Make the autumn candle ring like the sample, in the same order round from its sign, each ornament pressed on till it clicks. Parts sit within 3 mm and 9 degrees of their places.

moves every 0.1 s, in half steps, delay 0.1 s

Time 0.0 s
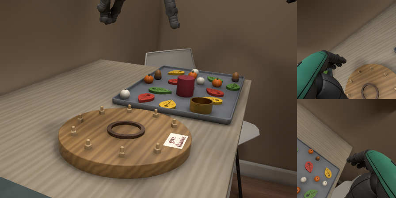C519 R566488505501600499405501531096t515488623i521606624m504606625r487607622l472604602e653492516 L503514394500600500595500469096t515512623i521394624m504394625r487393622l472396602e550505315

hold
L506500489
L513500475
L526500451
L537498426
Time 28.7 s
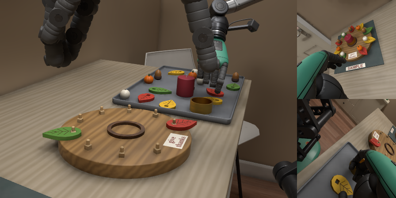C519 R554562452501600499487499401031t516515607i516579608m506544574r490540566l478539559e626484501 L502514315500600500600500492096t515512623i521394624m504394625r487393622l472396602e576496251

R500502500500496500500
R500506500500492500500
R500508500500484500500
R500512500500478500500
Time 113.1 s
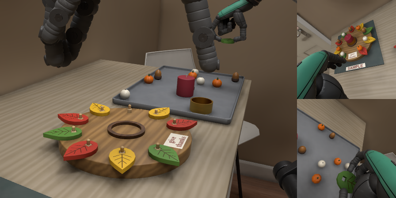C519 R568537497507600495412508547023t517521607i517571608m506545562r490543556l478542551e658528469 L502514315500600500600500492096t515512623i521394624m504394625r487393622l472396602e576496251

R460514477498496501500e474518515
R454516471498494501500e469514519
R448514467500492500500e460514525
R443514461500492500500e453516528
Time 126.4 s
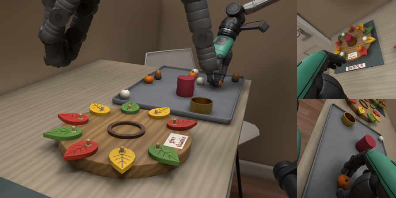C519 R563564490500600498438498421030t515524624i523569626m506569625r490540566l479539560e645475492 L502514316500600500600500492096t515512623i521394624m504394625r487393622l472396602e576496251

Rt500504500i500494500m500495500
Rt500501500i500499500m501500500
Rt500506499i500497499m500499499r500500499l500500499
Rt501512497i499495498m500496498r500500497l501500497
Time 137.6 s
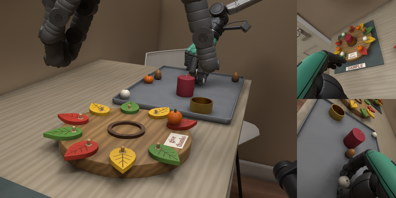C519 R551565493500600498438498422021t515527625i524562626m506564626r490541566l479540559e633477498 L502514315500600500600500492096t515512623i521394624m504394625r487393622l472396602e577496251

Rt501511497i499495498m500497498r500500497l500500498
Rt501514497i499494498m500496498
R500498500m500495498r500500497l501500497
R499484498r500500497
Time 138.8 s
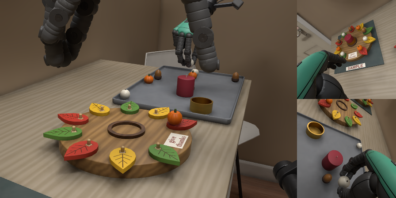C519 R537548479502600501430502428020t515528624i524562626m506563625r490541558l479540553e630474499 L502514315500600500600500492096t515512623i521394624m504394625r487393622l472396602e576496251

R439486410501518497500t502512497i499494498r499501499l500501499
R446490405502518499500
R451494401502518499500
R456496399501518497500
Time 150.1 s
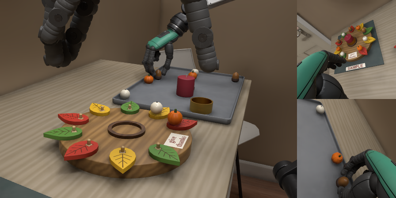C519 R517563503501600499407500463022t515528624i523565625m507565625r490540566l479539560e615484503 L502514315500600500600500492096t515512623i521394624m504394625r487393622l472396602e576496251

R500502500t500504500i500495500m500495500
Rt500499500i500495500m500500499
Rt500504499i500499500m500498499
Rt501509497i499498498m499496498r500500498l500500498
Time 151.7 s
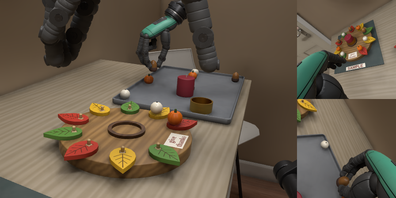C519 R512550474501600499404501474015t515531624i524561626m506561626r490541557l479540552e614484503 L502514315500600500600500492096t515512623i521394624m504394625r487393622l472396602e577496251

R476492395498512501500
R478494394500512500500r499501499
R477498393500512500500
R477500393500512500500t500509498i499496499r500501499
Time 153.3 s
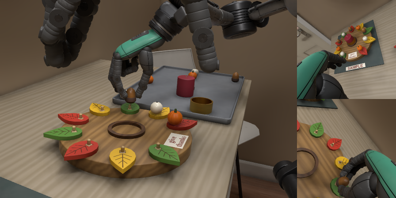C519 R498553414500600500400500497015t515531624i523560625m506561626r490543556l478541551e571518485 L502514315501600500600500492096t515512623i521394624m504394625r487393622l472396602e577496251

R500504500501500502500
R499508498503500503500
R501510497503500503500
R500510500
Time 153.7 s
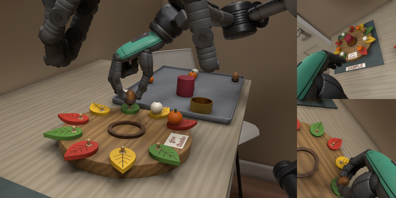C519 R498554414499600501400499497015t515531624i523560625m506561626r490543556l478541551e571519485 L502514315500600500600500492096t515512623i521394624m504394625r487393622l472396602e577496251

R501506502
hold
hold
R500500500t501511497i499495499m500494498
R500504500t502519494i499491497m500490496r500500501l500500501
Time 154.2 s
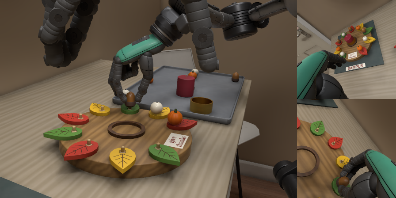C519 R498555414499600502400499497015t514531624i523560625m506561626r490543556l478541551e571519485 L502514315500600500600500492096t515512623i521394624m504394625r487393622l472396602e577496251

R500508500t503526490i498487495m499487494
R502510499m499486493r499500500
R504512498t503526490i498487495m499485493r500500499l500500499
R504514500t503524492i498488496m500486494
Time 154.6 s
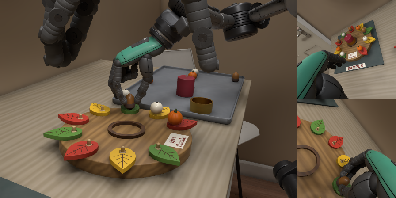C519 R498557414499600502400499497013t514532624i523560625m506561626r490543557l478541552e571520485 L502514315500600500600500492096t515512623i521394624m504394625r487393622l472396602e577496251

R504516500t504526490i498486495m499484493
R506520500t504529488i497485494m499483492
R506524500t504531486i497484493m499482491
R498500501500500500500t505530487
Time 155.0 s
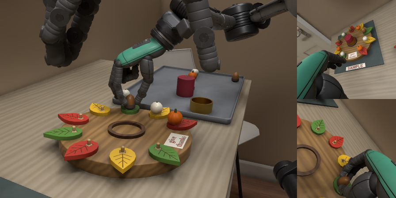C519 R498557414497600502400497497013t514533624i524559625m505561626r490543556l478541551e572520485 L502514315500600500600500492096t515512623i521394624m504394625r487393622l472396602e577496251

R498500501501500497500t505530487i497485494
hold
hold
hold
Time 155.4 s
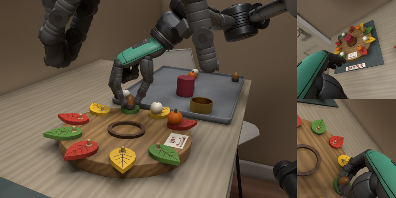C519 R498557414498600502400498497013t514533624i523559625m505561626r490543556l478541551e572520485 L502514315500600500600500492096t515512623i521394624m504394625r487393622l472396602e577496251

hold
R500498500499500498500
R498494501t504526489i498487495m501485493
Rt503521492i498489496m501487494r500501499l501501500
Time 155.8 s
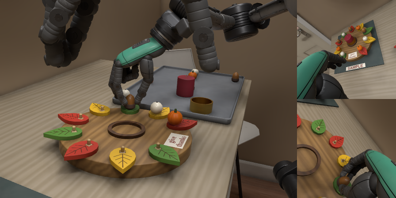C519 R498557414499600502400499497013t514533624i523560625m505561626r490543556l478541551e572520485 L502514315500600500600500492096t515512623i521394624m504394625r487393622l472396602e577496251

Rt502515495i499492498m500490496
Rt501516495
hold
Rt501513496i499494498m500492497
Rt501505499i499498499m500498499
R503496501t501500500i500501500m500501500
R502482506t500499500i500502500m500502500
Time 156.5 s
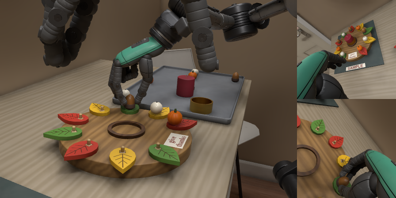C519 R498557414499600502400499497015t514531624i524560626m506561626r490543555l478542551e571520485 L502514315500600500600500492096t515512623i521394624m504394625r487393622l472396602e577496251

R502468514t500500499i500500499
R505462543i500500499m500501500
R509466574t500496500i500505500m500505499r500499502l500499501
R514476596t500490500i500511500m500509499r500498506l501498505
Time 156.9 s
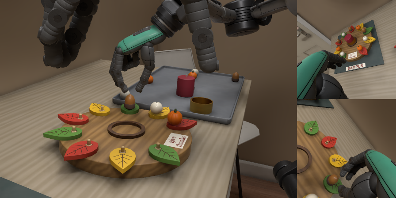C519 R499550420498600502400498497017t515531624i524562625m506563626r490543556l478542551e573517487 L502514315501600500600500492096t515512623i521394624m504394625r487393622l472396602e577496251

R518486607499500498500i499511500m500510499r500498504l500498504
R523494609t500494500r500497504l500498505
R528500610r500498504l500499504
R533504607499500498500m501500500l501499504
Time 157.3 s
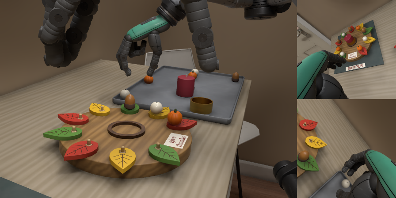C519 R503548443499600501400499497037t515521624i524573625m506574625r490540561l478539556e590506499 L502514316501600500600500492096t515512623i521394624m504394625r487393622l472396602e577496251

R537504606l501500502
R543506604r500500502
R547508604
R553510602r500501501e571422488
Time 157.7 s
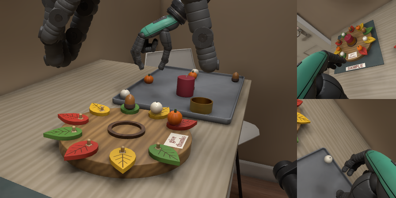C519 R512549465499600501400499497038t514520624i523574625m507573625r490539565l479539559e609488503 L502514315501600500600500492096t515512623i521394624m504394625r487393622l472396602e577496251

R556510598497500499500r500501501
R560510594
R564514593
R567514589
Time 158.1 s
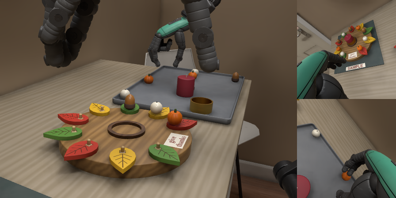C519 R524551486500600499400500497038t514520624i523574625m507573625r490540566l479539559e624472500 L502514315500600500600500492096t515512623i521394624m504394625r487393622l472396602e577496251

R570514586e547480478
R574516580499500498500e551498481
R573518572e550512484
R557514554
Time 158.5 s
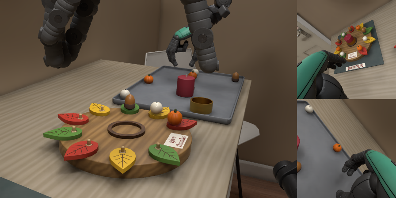C519 R539555504500600498400500498038t514520624i523574625m507573625r490540566l479539559e634466495 L502514315501600500600499492096t515512623i521394624m504394625r487393622l472396602e577496251

R539510536
R520506518
hold
hold
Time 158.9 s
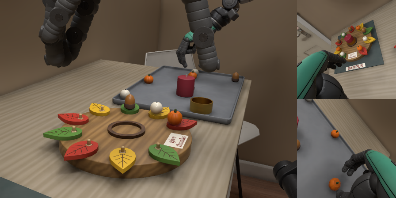C519 R546557510500600498400500497038t514520624i523574625m507573625r490540566l479539559e641469493 L502514315500600500600500492096t515512623i521394624m504394625r487393622l472396602e577496251

hold
R502514495
R504530490
R503536492
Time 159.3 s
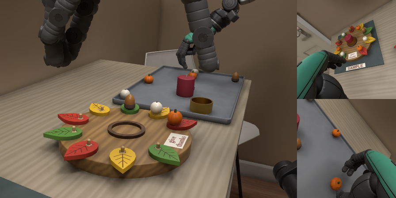C519 R546559510500600498400500497038t514520624i523574625m507573625r490540566l479539559e641469493 L502514315500600500600500492096t515512623i521394624m504394625r487393622l472396602e576496251

R501532497t501502500i500498500m500497500
R500520500t501504500i500496500m500495500
Rm500495500
R502502499t500503500i500496500m500495500
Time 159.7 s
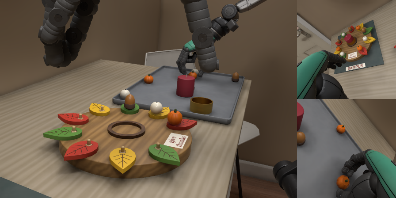C519 R546564509500600498400500497032t515523624i523571625m507569625r490540566l479539559e638471495 L502514316500600500600500492096t515512623i521394624m504394625r487393622l472396602e576496251

Rt500503500i500496500m500495500
Ri500496500m500495500
Rt500499500i500496500m499500500
Ri500496500
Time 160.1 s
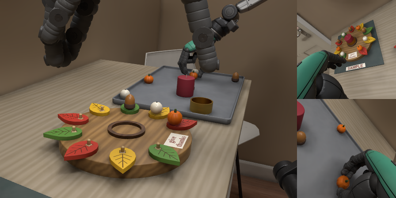C519 R547565509500600498400500497026t515525624i523566625m507565626r490540566l479539559e638471495 L502514315500600500600500492096t515512623i521394624m504394625r487393622l472396602e576496251

Ri500496500
Ri500496500
R501500502t500502500i500501500m500499500
Rt500508499i500499499m500497499r500500499l500500499
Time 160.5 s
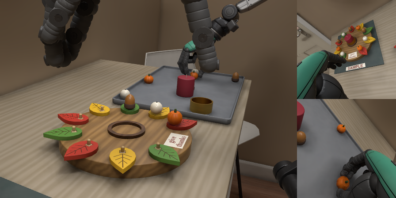C519 R547565509500600498400500497026t515523624i524562625m506566625r490540566l479539559e638471495 L502514315500600500600500492096t515512623i521394624m504394625r487393622l472396602e576496251

Rr500500497l500500497
Ri499497499m500497499
Rt501506499i499495499m500496499r500500497l501500497
Rt501508498m500495498r500500497
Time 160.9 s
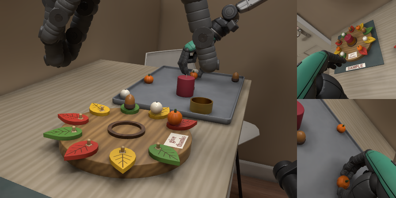C519 R547565509500600498400500497024t515526624i524564625m506565625r491540563l479539557e638471495 L502514315500600500600500492096t515512623i521394624m504394625r487393622l472396602e576496251

R500498500t501509498l501501498
R497486497t501510498i499494499r499500497l500500498
R494470492m500495499l500500498
R484456472t501511498r500501497l500500498
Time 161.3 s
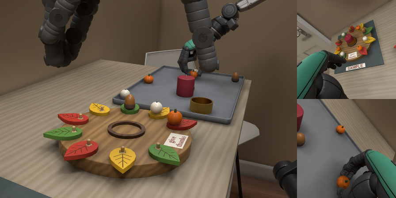C519 R546563509500600498400500497023t515526624i523563625m506564625r490540560l479540554e639470495 L502514316500600500600500492096t515512623i521394624m504394625r487393622l472396602e576496251

R469450452l500501498
R457452433m500495498r500501498
R450460421i499494498r499501498l500501499
R445468414t501512497l500501499
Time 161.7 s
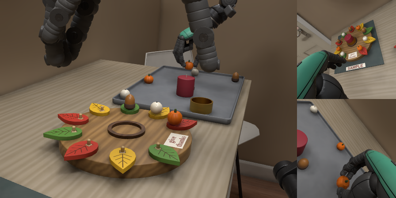C519 R540553498500600499400500497022t515526624i523563626m506564625r490541557l479540552e637464493 L502514315500600500600500492096t515512623i521394624m504394625r487393622l472396602e576496251

R444474411r500501499
R444478411r500502499l500501500e459522521
R444480411t501513497i499493498
R444482411m500494498
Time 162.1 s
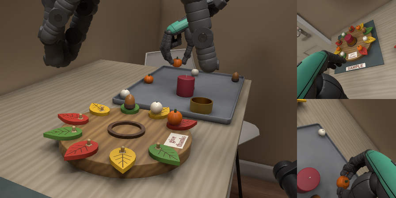C519 R528548479501600499400501497022t515526624i523563625m506564625r490543556l478542551e627462496 L502514315500600500600500492096t515512623i521394624m504394625r487393622l472396602e576496251

R445486413
R444488411
R444488411t501514497
R444490411
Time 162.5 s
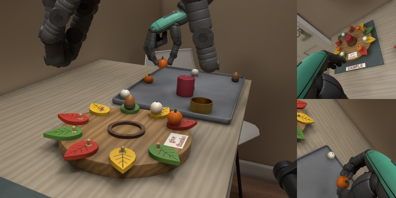C519 R516545460501600499400501497022t515526624i523563625m506564625r490543556l478542551e615478502 L502514315500600500600500492096t515512623i521394624m504394625r487393622l472396602e576496251

R443492409
R442496407
R442498407e391596450
R445502408
